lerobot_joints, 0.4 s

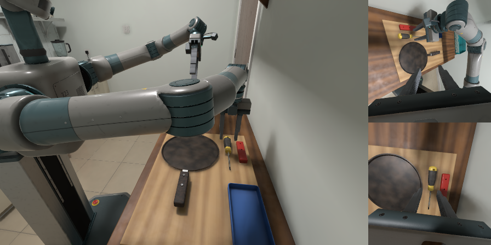R joints 97 15 -96 73 -83 88 -14, 703 -49 97, 0 0 -100, 95 -32 0, 48. L joints 100 44 -76 91 134 -82 39, 581 117 317, -19 -68 -71, -19 -68 71, 58. Torso joints 605. Base. Camera 455 -623 505, 9 87 -49, 99 -12 -2
{"right_j1.pos": 97.0, "right_j2.pos": 14.6, "right_j3.pos": -96.2, "right_j4.pos": 72.9, "right_j5.pos": -82.7, "right_j6.pos": 87.6, "right_j7.pos": -13.9, "right_grip.pos": 37, "left_j1.pos": 99.8, "left_j2.pos": 43.6, "left_j3.pos": -76.4, "left_j4.pos": 91.5, "left_j5.pos": 133.7, "left_j6.pos": -82.0, "left_j7.pos": 38.8, "left_grip.pos": 45, "t1.pos": 605.1, "forward.pos": 0.0, "left.pos": 0.0, "turn_left.pos": 0.0}

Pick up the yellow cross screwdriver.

{"right_j1.pos": 94.9, "right_j2.pos": 14.4, "right_j3.pos": -97.0, "right_j4.pos": 72.0, "right_j5.pos": -84.1, "right_j6.pos": 86.0, "right_j7.pos": -16.4, "right_grip.pos": 37, "left_j1.pos": 99.8, "left_j2.pos": 43.6, "left_j3.pos": -76.4, "left_j4.pos": 91.4, "left_j5.pos": 133.7, "left_j6.pos": -82.0, "left_j7.pos": 38.8, "left_grip.pos": 45, "t1.pos": 605.0, "forward.pos": -0.1, "left.pos": -0.1, "turn_left.pos": 0.0}
